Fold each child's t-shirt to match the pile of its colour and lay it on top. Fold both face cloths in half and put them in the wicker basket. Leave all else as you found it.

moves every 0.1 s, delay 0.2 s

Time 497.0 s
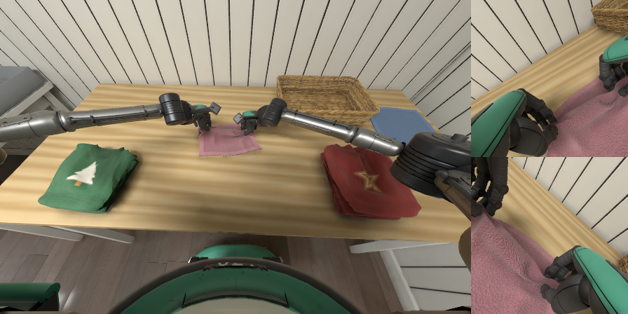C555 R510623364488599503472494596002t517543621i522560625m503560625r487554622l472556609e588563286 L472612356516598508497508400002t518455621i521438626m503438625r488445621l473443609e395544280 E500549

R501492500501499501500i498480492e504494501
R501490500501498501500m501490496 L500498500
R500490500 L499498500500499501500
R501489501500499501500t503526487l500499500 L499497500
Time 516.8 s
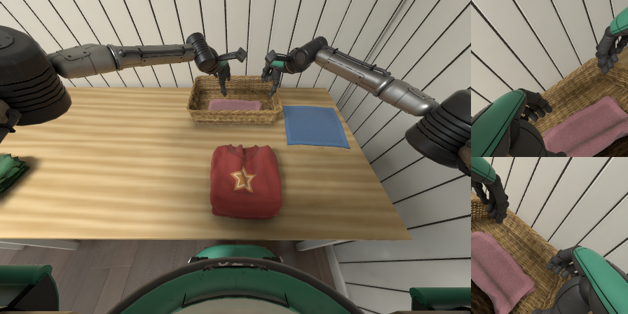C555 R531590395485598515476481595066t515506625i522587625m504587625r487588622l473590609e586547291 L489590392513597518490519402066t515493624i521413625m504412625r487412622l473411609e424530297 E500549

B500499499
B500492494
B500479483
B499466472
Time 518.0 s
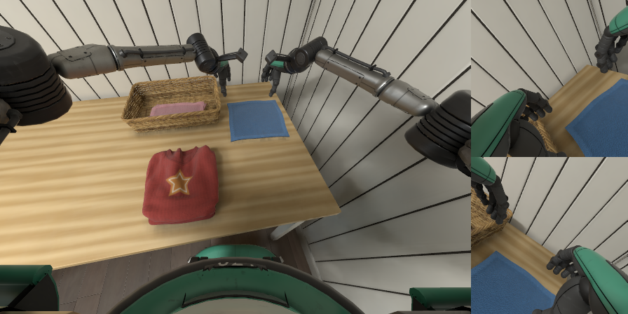C555 R530590396484597515476481595066t515506625i521587625m504587625r487588622l473590609e585548291 L489590392513598518490519402066t515493624i521413625m504412625r487412622l473411609e423530297 E500549

hold
hold
hold
hold
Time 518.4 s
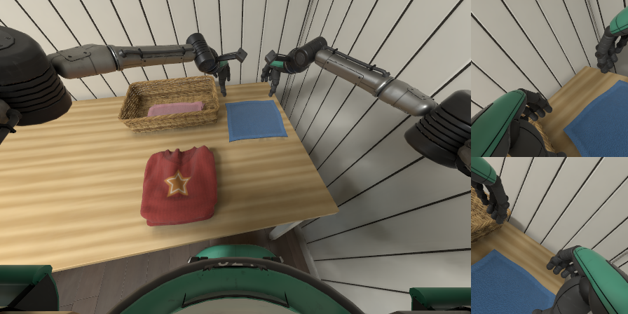C555 R531590395485598515476481595067t515506625i521587625m504587625r487588622l473590609e587547291 L489590392514597518490519402066t515493624i521413625m504412625r487412622l473411609e425530297 E500549

hold
hold
hold
hold
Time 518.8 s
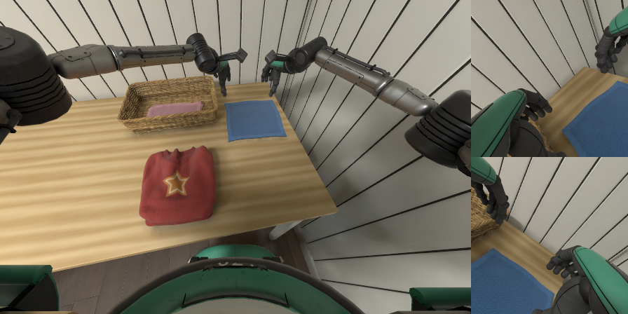C555 R531590395485598515476481595067t515506625i521587625m504587625r487588622l473590609e586547291 L489590392513598518490519402066t515493624i521413625m504412625r487412622l473411609e424531297 E500549

R503502500499500500500 L504502499499500500500
R505504500498499500500 L507504499498500500500
R507506500497499499500 L509506499497500500500
R508508499 L509507500497499500500m500501500
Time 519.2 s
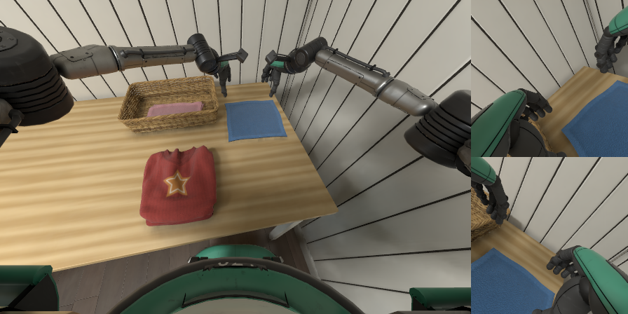C555 R532591396485598514476483595067t515506625i521587625m504587625r487588622l473590609e586548291 L491591392514598516490518402066t515493624i521413625m504412625r487412622l473411609e426531297 E500549

R509509499498499500500 L511509499498499500500
R511510500497499500500 L511509498498500500500
R510510500497499499500 L512510498497500501500
R509510499498500499500 L510511499497500501500
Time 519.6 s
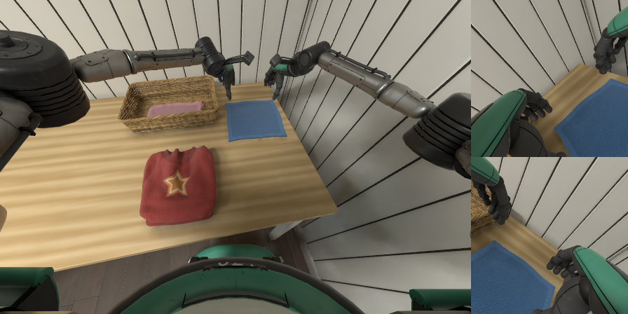C555 R536595395485598510474487596067t515506625i521587625m504587625r487588622l473590609e586549291 L495595392513598512490514401066t515493624i521413625m504413625r487412622l473411609e430533298 E500549

R507511499498500500500 L508511499498500500500
R507512499497499500500 L506512498498499500500
R504513499498499499500 L505513498498499500500
R504513499498500499500 L503514498498500500500
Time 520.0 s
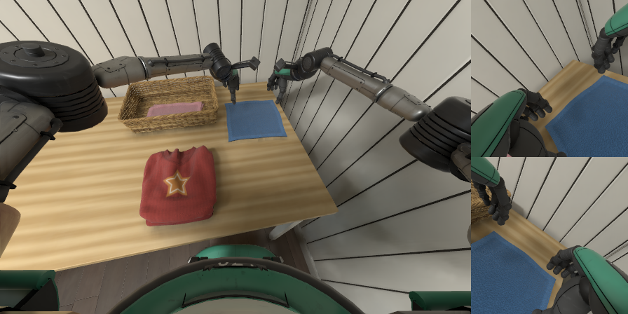C555 R539600395486599506473491596067t515506625i521587625m504587625r487588622l473590609e585551291 L499600391513599508491510401066t515493624i521413625m504413625r487412622l473411609e435536299 E500549

R503515498 L503515498498500500500
R503517498499499500500 L502516499
R502518498498499499500 L502518498499500500500
R502517498 L502519498498500500500e508507500
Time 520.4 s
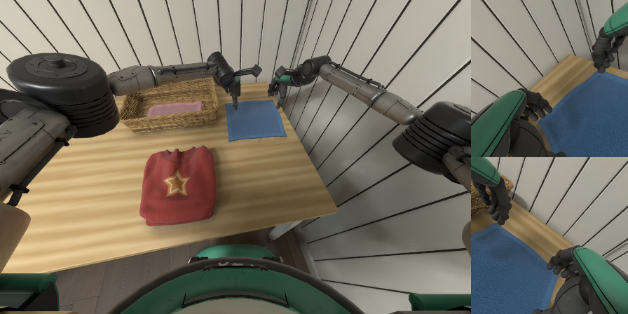C555 R540607394486599503472493596067t515506625i521587625m504587625r487588622l473590609e584553291 L500606390513599506491507401066t515493624i521413625m504413625r487412622l473411609e438540299 E500549

R502517498498500500500 L502518498498500500500
R503517498 L501516499
R501514499499499499500 L501514499499500500500
R500512499499499499500 L500513499498500500500
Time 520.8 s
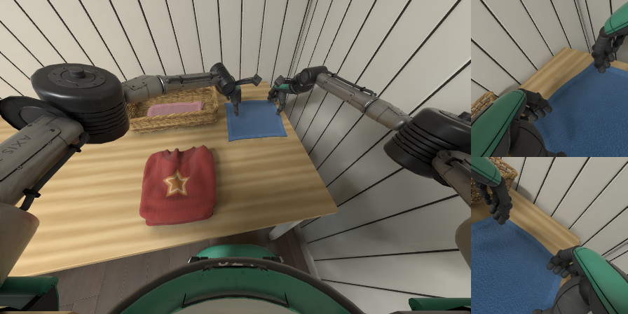C555 R541614393487599500472496596067t515506625i521587625m504587625r487588622l473590609e582556291 L501614389513599503491504400066t515493624i521413625m504413625r487412622l473411609e441544299 E500549

R500510499 L500511500
R501509500499500500500 L500509500
R500508500 L500508499
R500508500 L499508500
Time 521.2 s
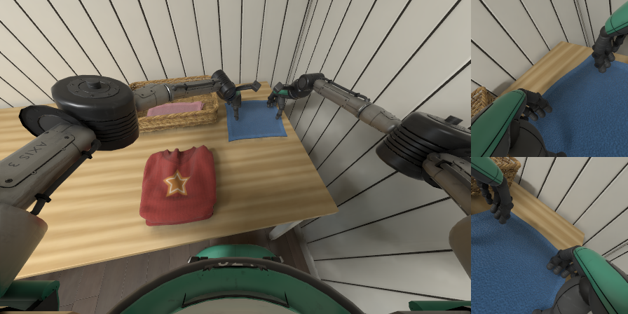C555 R542619393488599499471498596067t515506625i521587625m504587625r487588622l473590609e579558291 L501619389513599501491503400066t515493624i521413625m504413625r487412622l473411609e444547298 E500549

R500507500 L500507500
R500506500 L501506500
R500505499 L500505500
R500505499t500501500 L500504500
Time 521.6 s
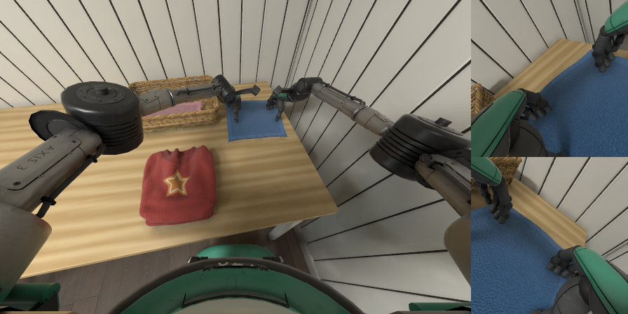C555 R542622394487599499471498596067t515506624i521587625m504587625r487588622l473590609e578559292 L501623389513599501491503400066t515493624i521413625m504413625r487412622l473411609e445549298 E500549

L500502500
R500505499
hold
hold
R500504499 L500502500501499501500t501501500
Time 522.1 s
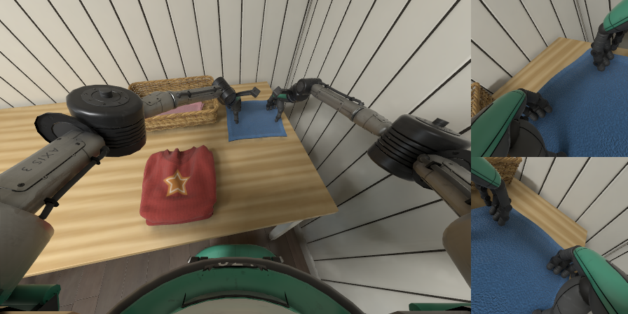C555 R542622394488599499471497596067t515506624i521587625m504587625r487588622l473590609e577559292 L501623389513599502491503400065t515493624i521413625m504413625r487412622l473411609e446550298 E500549

R500503499t500503500i500498500m500498501r500497500l500498500 L500503500t501498500i500502500m501502500r500502500l500501500
R500503499500500500500t501507500i499496500m500498500r500494500l500494500 L500502501501500501500t501494500i500503500r500507500l500505500
Rt501515500i499492500m500496500r500494500 Lt501487500i500507500m500503500l499504500
R500503500t502526497i499487499m500492499r500495500l499496500 Lt501478498i499511500m500506500r500505500l499502499
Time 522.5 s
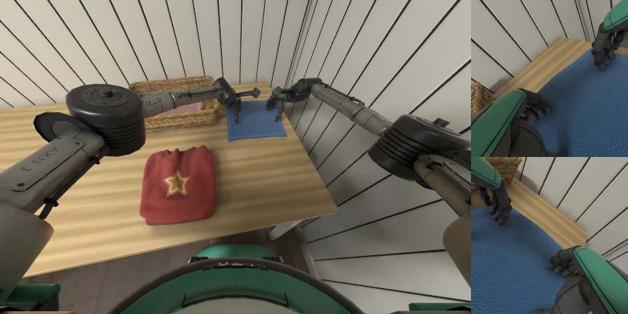C555 R542622394488599499471497596064t515507624i521585625m504587625r487585622l473587609e578559292 L501624389512599503492504400064t515493624i521414625m504414625r487414622l473416610e446550298 E500549

Rt502530494i500485498m500490499r500495500l500496500 L500503500t501471495i499515499m500509499r500504500l499500498
R500503500500500500500t501520495i500487498m500489499r500492500l500493500 Lt501479496i500513499m500510499r500506500l500504498
Rt500507498i500493499m500491499r500491500l500492500 Lt500490498i500508499m500508499r500507500l499503499
R501502499500500500500t499495502i500500501m500496500r500496500l500496500 Lt500503501i500501500m500504500r500504500l500503500
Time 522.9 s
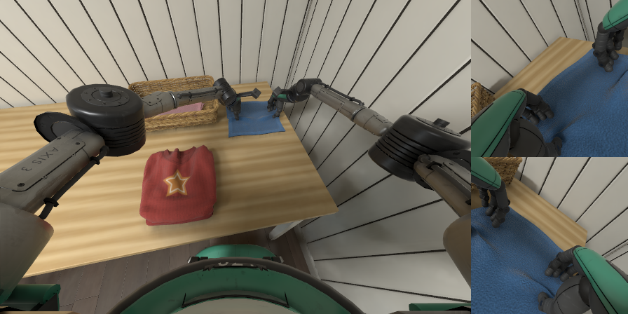C555 R541622394487599499471497596022t517537620i521569624m504578624r487578622l473580609e578559291 L501624389511599503492504400025t516465621i520429625m504422624r487421622l473420610e446550298 E500549

Rt498487504i500506502m500499501r501500500l499500500 Lt499512503i500496501m500501501r500501500
Rt498481504i500509502m500503502r500504500l500504500 Lt499518503i500492501m500498501r500497500l500498500
Ri500506501m499501502r500502500l500501500 L500501500500500499500t499515503i500494501m499500501r500499500l500500499
Rt500489501 Lt499512502
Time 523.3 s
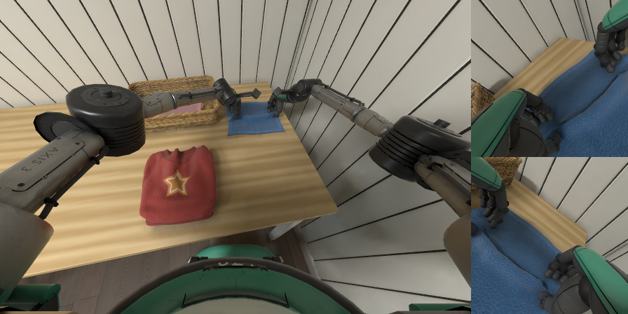C555 R541622394487599500471496596032t515527623i521572625m505574625r488575622l472577609e578559292 L501624389511599503492504400032t516473623i521428625m504425625r487425622l473422609e446550298 E500549

Rt500497501i500498500m500498501r500497500l500497500 Lt499504501i500501500m500502500r500503500l500502500
R501503500500500500500t500500501i500498500m500499500r500498500 Lt500498500m500501500r500506500l500505500
Rt500508499i500496499m500498499r500493500l500494500 Lt500491499i500505499m500501500
Rt501517497i500492499m500496499 Lt501482496i500509498m500504499l500504500
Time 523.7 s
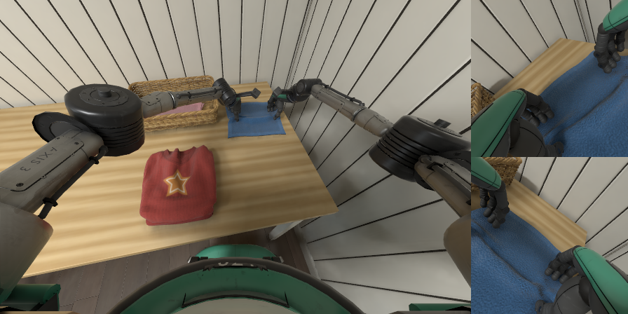C555 R541622394487599500471496596040t515519625i521573626m504574626r488574622l472576609e578559292 L501624389512599503492504400039t515480624i521426625m504425625r487427622l472424609e445550298 E500549

Rt502525493i500488497m500493498l500496500 Lt502473492i500514497m500507498r500502500
Rt503528490i500485496m500491498r500497500l500497500 Lt503473490i500515496m500509498r500503500l500503500
Rt502520493i500488497m500491499r500496500l500496500e501497500 Lt502481492i500512497m500509498r500504500l500504500
Rt501511496i500492498r500496500l500496500 Lt501489496m500508499r500504500l500505500
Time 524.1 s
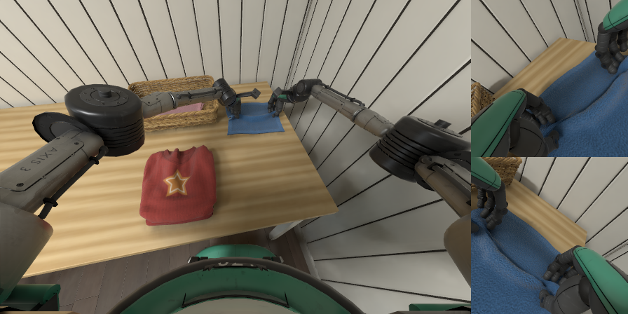C555 R541622394487599500471496596010t517541620i521563623m504569624r488568622l472570609e578559291 L501624389512599503492504400008t517457619i521438623m504430624r488431621l472429609e445550298 E500549

Ri500491498m500494499r500496500l500496500 Lr500504500l500504500
R501502499500500500500t500509497m500494499r500495500l500496500 Lt500490496i499509498m500506499r500504500l500504500
Rt500510497i500490498 Lt501489496i499510498m500506499
Rt500511496m500494498l501497500 L499501500m500506499r500503500l500502500
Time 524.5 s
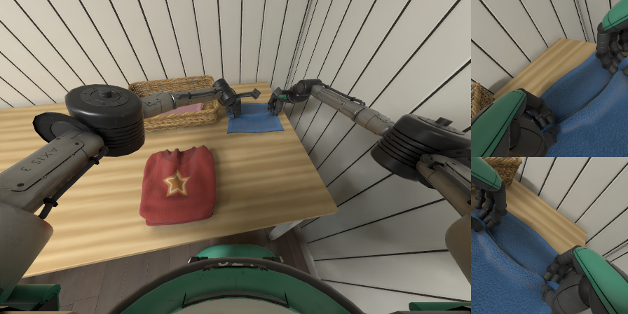C555 R541622394487599501471495596007t517542620i521562624m504565624r488564622l472565609e579559291 L501624389512599504492505400006t517456619i521438624m504434624r488436621l472434609e445550298 E500549

Rt501515494i499488496m500493498r500497500l501497500 Lt501484493i500513496m500508498l500502500
Ri499487496r500497500 Lt501483492r500503500l500502500
R501502499500501500500t501519492i499486495m500493498r500497500l500498500 Lt502481491i500515495m501508498l500502500
Rt502522489i499484494m500492497 Lt502480490i499516494m501508497l500502500
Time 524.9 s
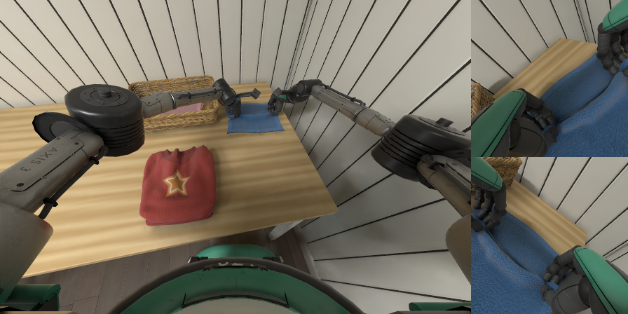C555 R541622394487599501471495595006t517542621i521562625m504563624r488561622l473561609e579559291 L501624389512599504491505400004t517456620i521439624m504436624r488439621l472437609e445550298 E500549

Rt502523489i499483494m500491497r500497499l500498500 Lt502479489m501509497r500502500
L500501500500500500500i499517494m500509497l500502500
Rt502523488i500482493 Li499517494
Rt502524488i500481493m501490497r500497500l500498500 Lt502478489
Li498518493m500509497r500501500
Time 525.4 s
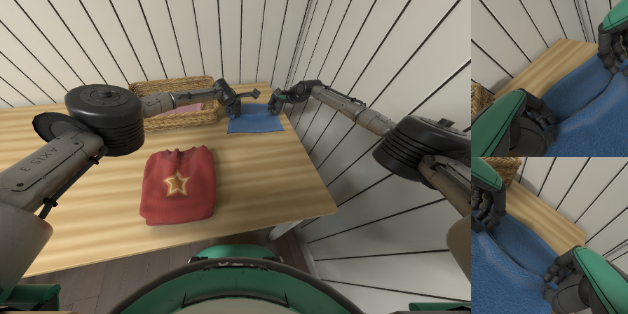C555 R541622394486599501471495596004t517543621i521561625m504562625r488558622l473558609e579559291 L501624389512599504491505401003t517456621i521438625m504437624r488441621l472440609e445550298 E500549

Rr500497500
Rt502525487i499480493m500490496l500499500 Lt502477488r500502500l500501500
Rm500489496r500497499 L499502500500499500500i500519493m501509497
Rl500499500
R502503499t503526487i500480492l500499500 L499502500500500500500
Rr500498500l500499500
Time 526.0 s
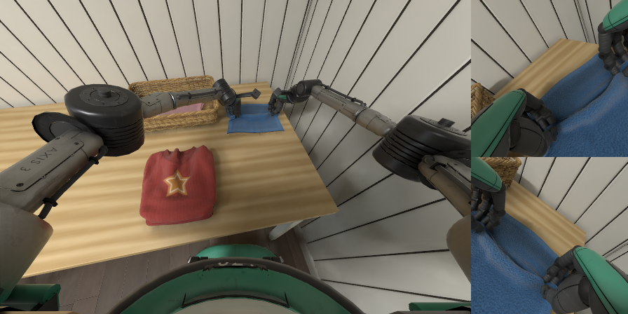C555 R541622394486599502471495596004t517542622i520560626m504561625r487556622l473557609e579559291 L501624389512599504492505400003t517456621i520438625m504438625r488443622l472441609e445550298 E500549

Rt503527486m501489495r500498500l500499500 Lm501509497l501501500
Ri500479492
Lr500501500
R501502500500500500500 L500500500
R501499500r500498500l500499500 L499497500
R501497500 L499495500500500499500m500510496
R501495500i500479491m500488495 L500493500501500499500t502476488i500520493
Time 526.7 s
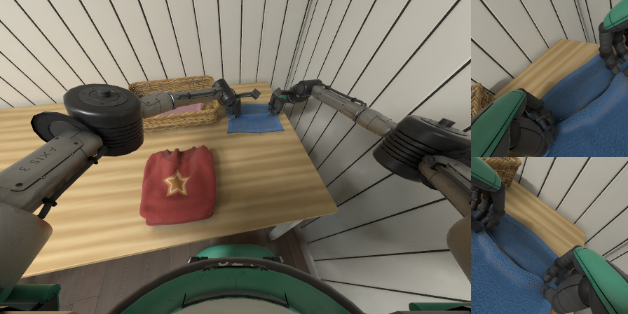C555 R541622394486599502471494596003t517542622i520560626m505560625r487555622l472555609e580559291 L501623389512599504492505401003t517456621i520439625m504438625r488444622l473442609e444549298 E500549

R500492500501500500500 L499491500
R500491500 L500490500r500501500l500501500
R500490500t503528485 L500489500501500500500t501475487i497521492m501509497
R500490501501500501500 L500489500r500502500e497491501
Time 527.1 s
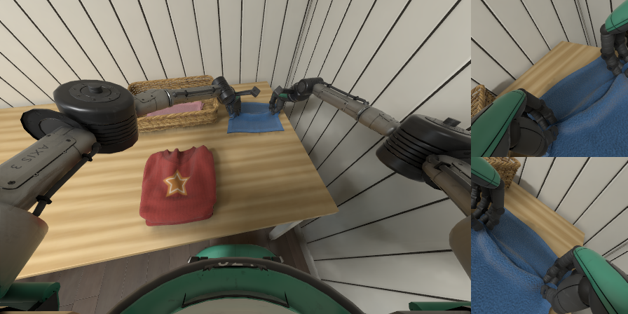C555 R541619393486599502471494596003t516542622i518560626m504560626r487553622l472555609e581558290 L501620389513599505492506401002t518456621i523438626m504440624r488444622l473442609e442547298 E500549

R499489501 L499488501l500501500e497490501
R499489500 L499488501500500499500t502474486i500522491m500509496
R499489500 L499488500l500501500
R499488501 L500487501501500500500
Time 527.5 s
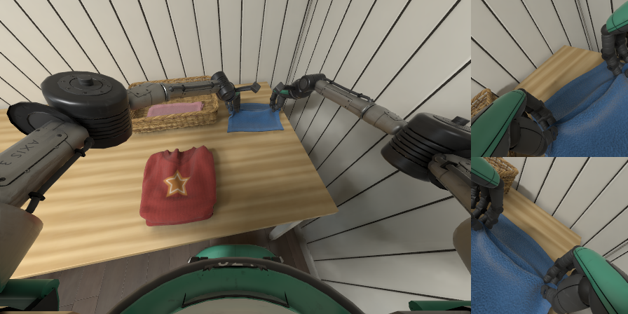C555 R541615394485599503471492595003t516542622i518560626m504560626r487553622l472555609e583556290 L501616390513599506492507401001t517456622i519438626m504441625r488446622l473443609e440544299 E500549

R499489501501500501500 L500487501501500500500
R500488501 L499487501
R500487501502501500500 L499486500502500500500
R498485501503501500500 L499485501503501500500
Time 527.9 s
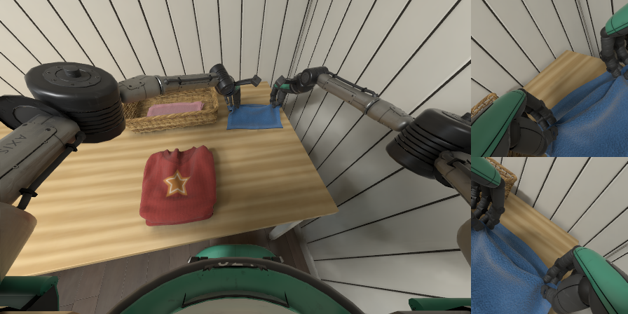C555 R541610394485599504471491595003t516542622i518560626m504560626r487553622l472555609e584555290 L501610390514599507492508401001t517456622i520438626m504441625r488446622l473444609e439541299 E500549

R498485501503500500500 L498484502504501500500
R499484501503500501500 L498484502504501500500
R499482502504501501500 L498482502503500500500
R498481502504501500500 L498481502503500500500e495488500
